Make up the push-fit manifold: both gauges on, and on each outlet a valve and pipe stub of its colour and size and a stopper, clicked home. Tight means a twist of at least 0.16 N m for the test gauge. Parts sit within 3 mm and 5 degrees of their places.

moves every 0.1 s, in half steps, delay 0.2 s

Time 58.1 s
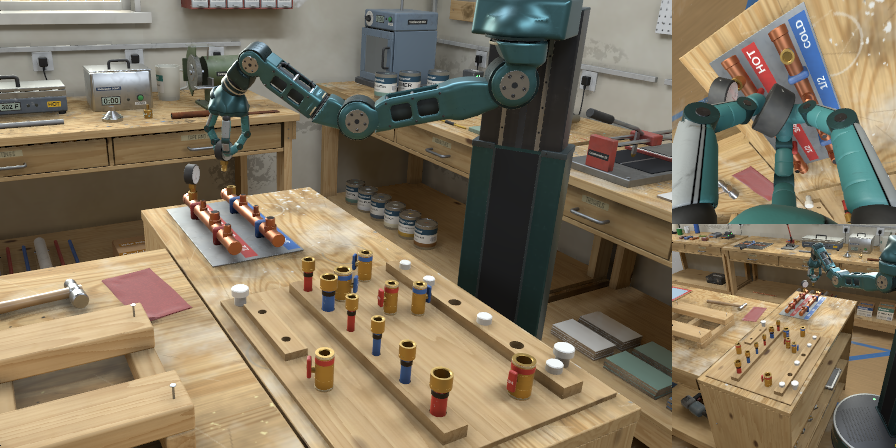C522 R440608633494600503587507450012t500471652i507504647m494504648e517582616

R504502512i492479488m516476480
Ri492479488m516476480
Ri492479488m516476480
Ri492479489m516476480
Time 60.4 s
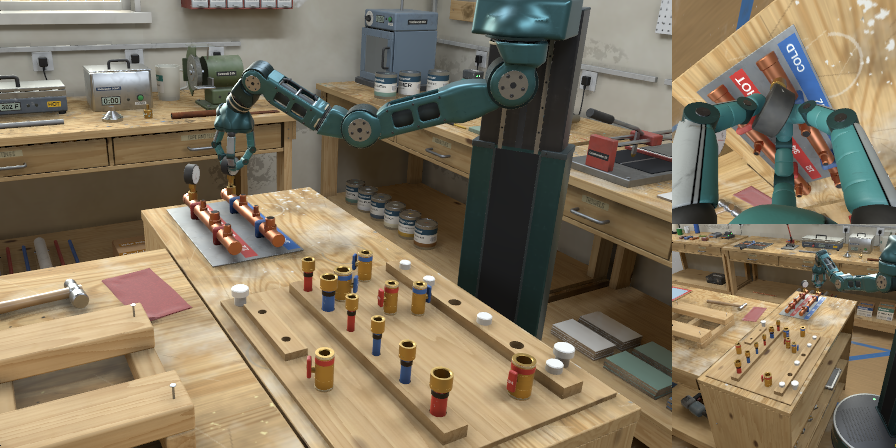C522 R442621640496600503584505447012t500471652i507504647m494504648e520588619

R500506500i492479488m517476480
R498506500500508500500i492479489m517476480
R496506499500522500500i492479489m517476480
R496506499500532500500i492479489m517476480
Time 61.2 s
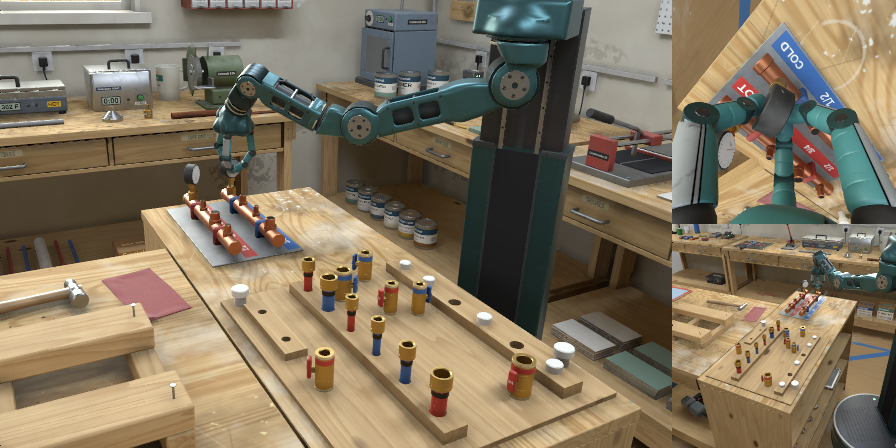C522 R441622639496600504571506430012t500471652i507504647m494504648e519586617

Ri492479489m517476480
Ri492479489m517476480
Ri492479488m517476479
Ri492479488m517476479
Rt500524490i494490495m511489491
R498498502t500500501i499500500m501500500
R498500502t500499500i501501500m499501500
Rt500499500i502501500m498501500
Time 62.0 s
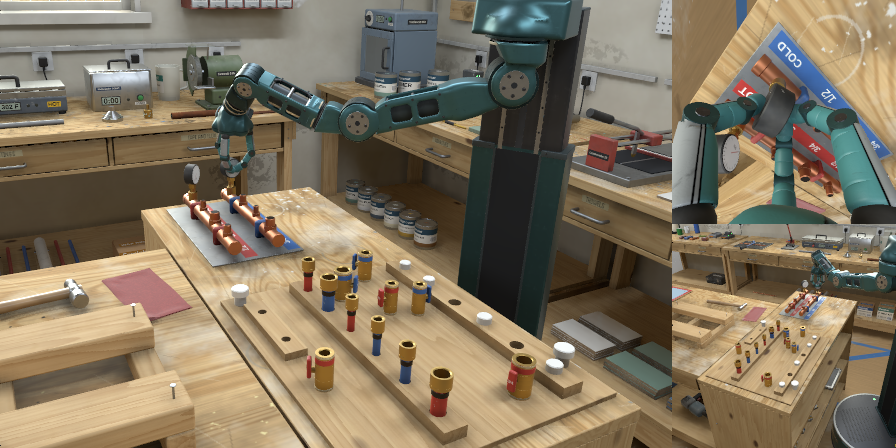C522 R441622639497600504567505426013t500471652i507504647m494504649e518583616

Rt500499499i502501500m498501500
Rt500498499i503502500m498501500
Rt500491500i516509503m485508502
Rt500485500i527516503m472516502
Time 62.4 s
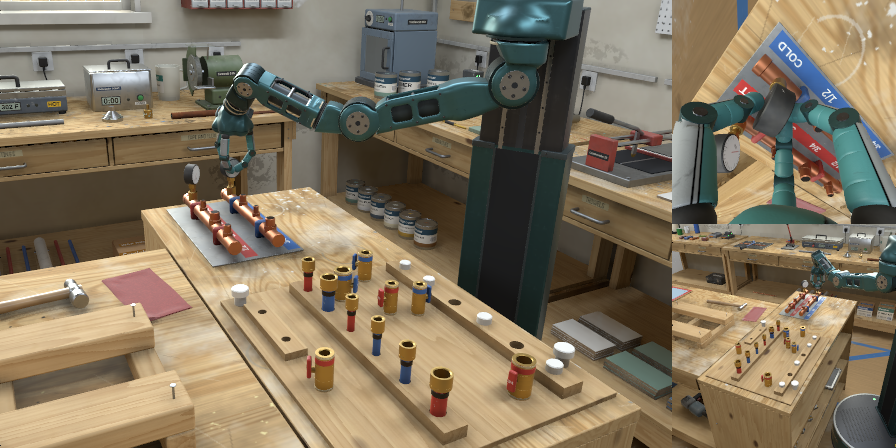C522 R441621639497600504567505426017t500468652i508505648m492505649e518583616

R502500500t500485500i531518503m465520501
R506500497t500492500i517510502m480511501
R512498498t500499500i506504501m493504501
R518498501t500503500m502499501
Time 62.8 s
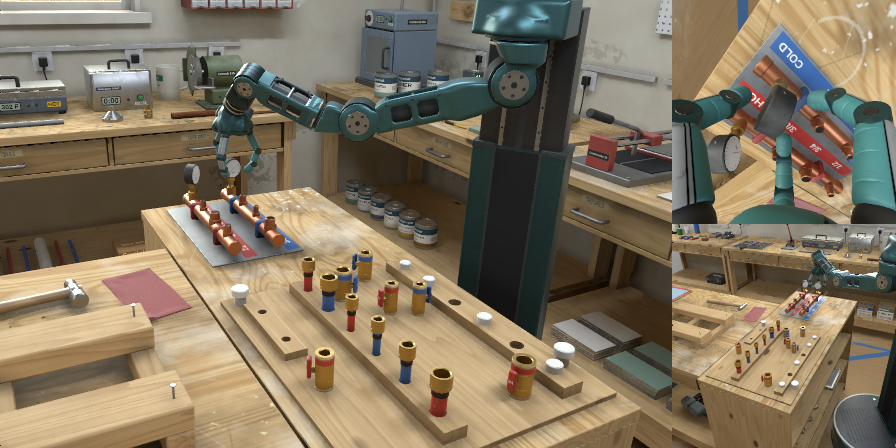C522 R441621639496600504567505426069t500454652i535520651m464521651e518583616

R521496503t500504501
R521498505t500504500
R521498503
R522500501
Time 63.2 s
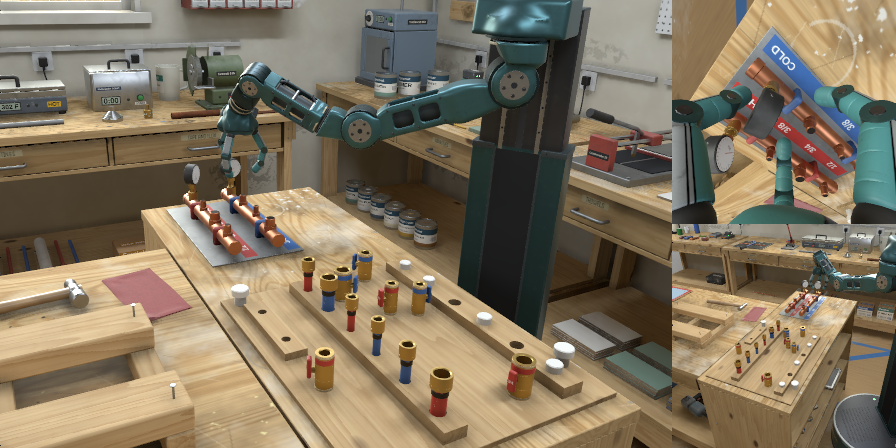C522 R444621639496600504567505426070t500456653i537521652m463521652e519588616

R522500497
R523500493
R522500487t500502500
R522500481
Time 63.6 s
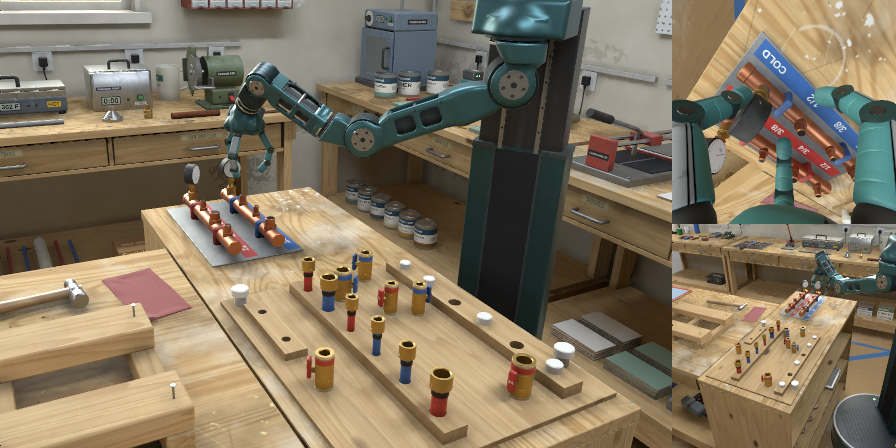C522 R449621640496600504567506426069t500456652i537521652m463521652e521592617

R516500473500498500500t500503500
R509500466500496500500
R496500460498496500500
R482500460498496500500t500503499
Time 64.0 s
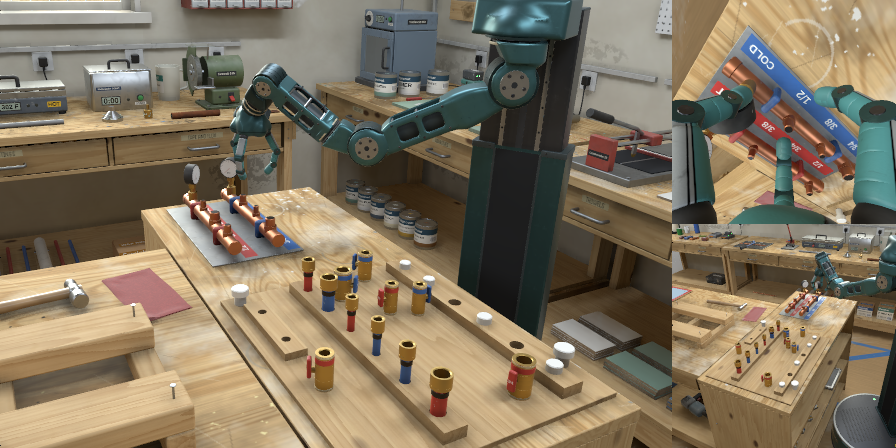C522 R452621636496600504568506427069t500456653i537521652m463521652e523597615

R467500466500496502500
R454502478500494502500
R451504499t500498501
R456504520500496500500t500496501
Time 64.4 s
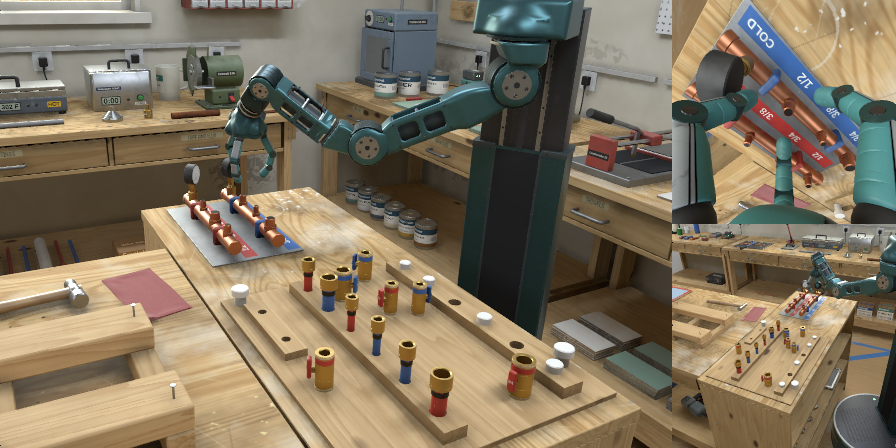C522 R449621628495600504570506428066t500462651i537521652m463521652e522596611

R471502538500496502500
R489500548498496502500t500495501
R507500550498496502500
R525498545500496502500t500496501
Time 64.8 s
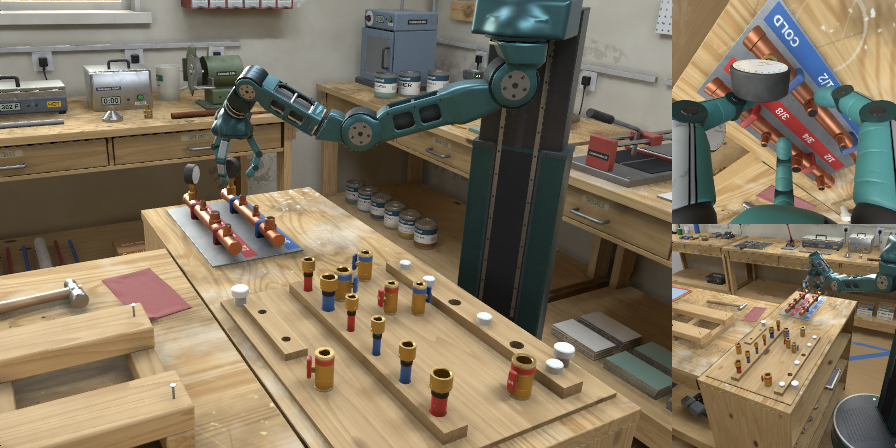C522 R441621632495600504572506431067t500460652i537521652m463521652e519588612

R537500535500496502500
R547502518
R546502499500498500500t500501500
R540500480500498500500t500503499
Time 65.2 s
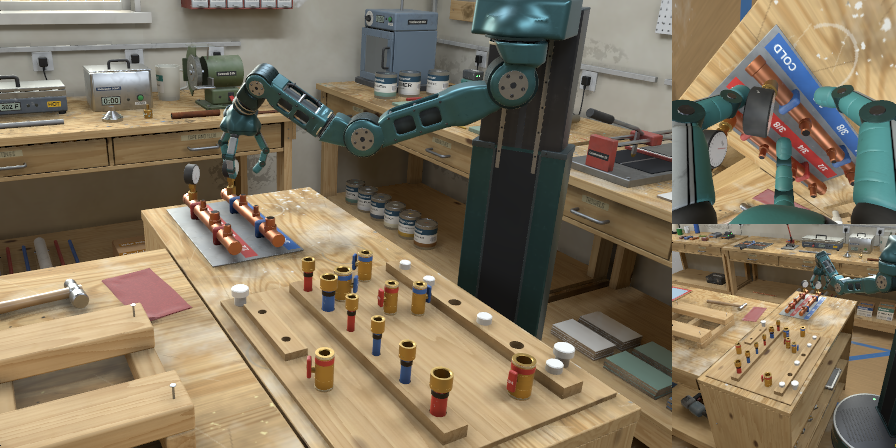C522 R446621640493600503574507433071t500454653i537521652m463521652e521592617

R525500464500496500500
R510500454500496500500t500505499
R492500455500496502500
R474500459500496502500t500504499
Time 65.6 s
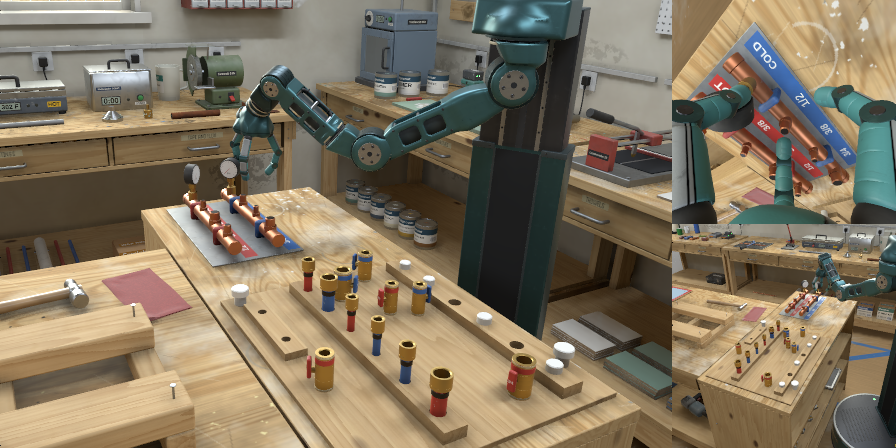C522 R453622636493600503575507434070t500455653i537521652m463521652e526601616

R459500469500494502500t500502500
R452502487500494500500
R453504509498496500500t500497501
R462502532498496500500t500495501
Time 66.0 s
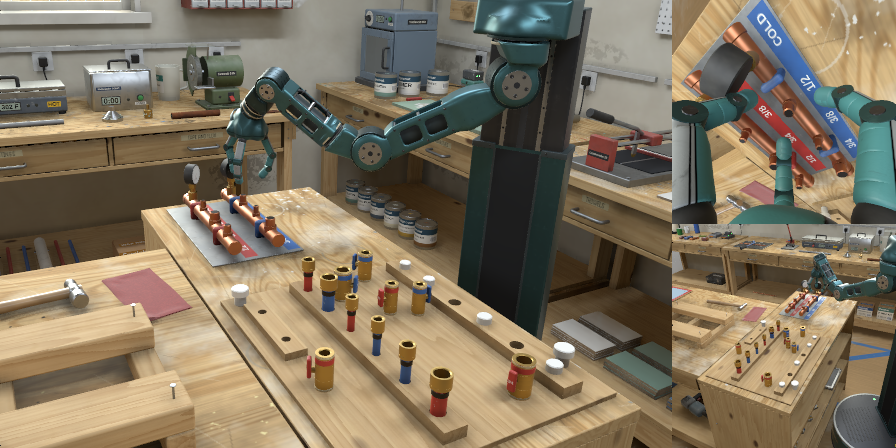C522 R449621629491600503577509436065t500462652i537521652m463521652e524599612

R480500545500496502500t500495501
R499500551500496502500t500495500
R517500548t500496500
R530500540500498502500
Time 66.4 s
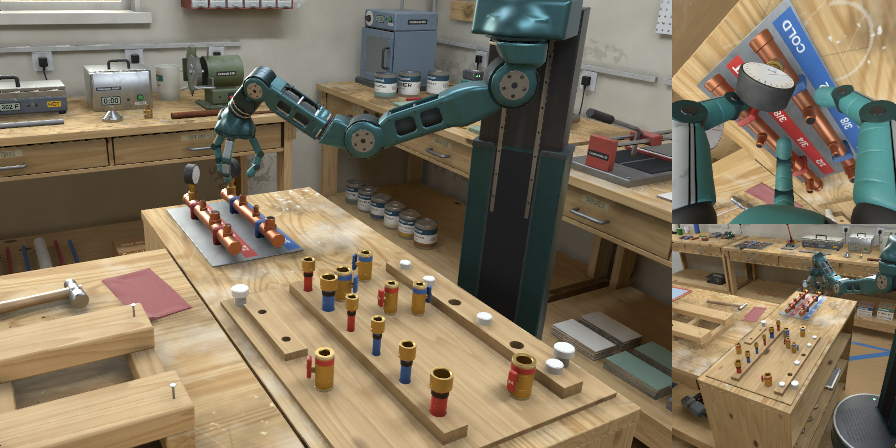C522 R442622634491600502579509439067t500459652i537521652m463521652e521593614

R542500526500496502500
R548500509
R543500490498496500500t500502500
R532500471t500504500
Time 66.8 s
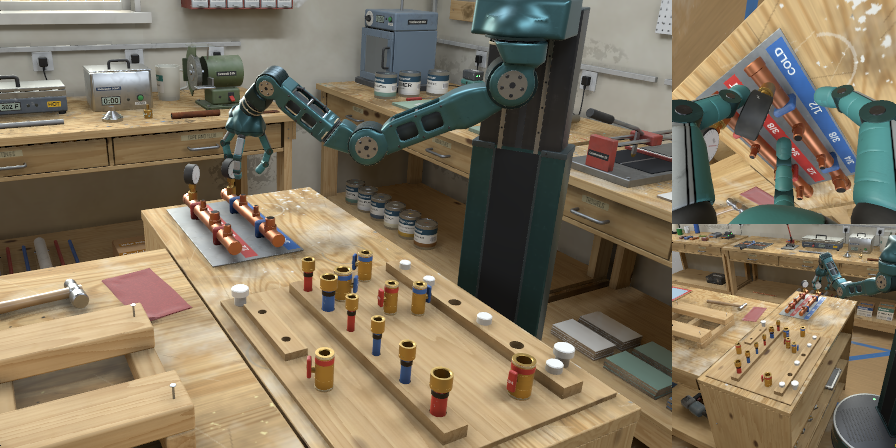C522 R448622641489599502580510441071t500454653i537521652m463521652e524598619

R516502459500496500500
R499502454t500505500
R483500454500496502500t500505499
R466500460500494502500
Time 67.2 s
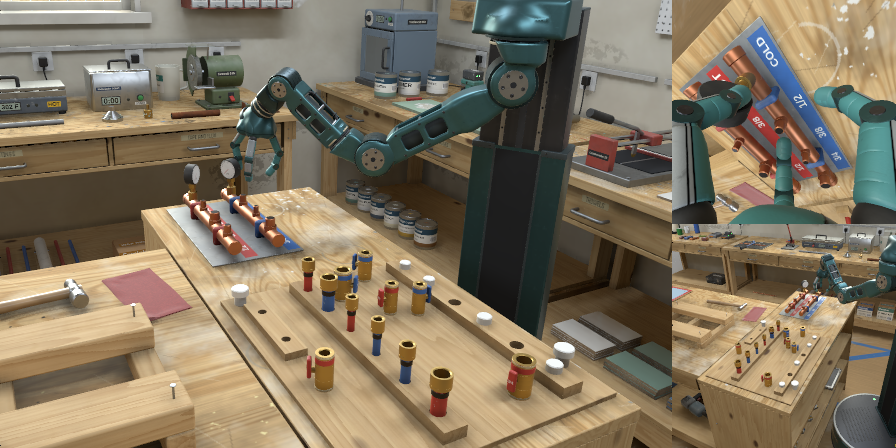C522 R454622636489599502581510443070t500455653i537521652m463521652e528604617

R454502478
R450502501500496500500t500498501
R459502524498496500500t500497501
R471500540498496502500t500496501
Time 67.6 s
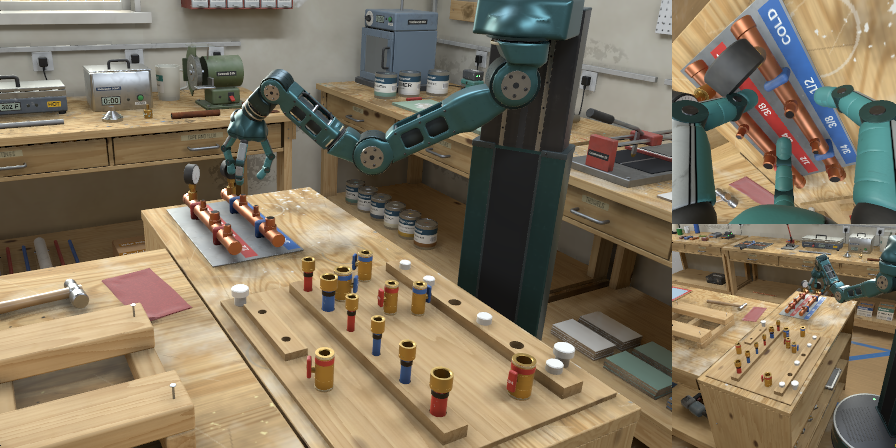C522 R448622629488599502583511445066t500462652i537521652m463521652e526602614

R491500548500496502500t500495501
R507500550500496502500
R525500545
R537500535500498502500t500498500
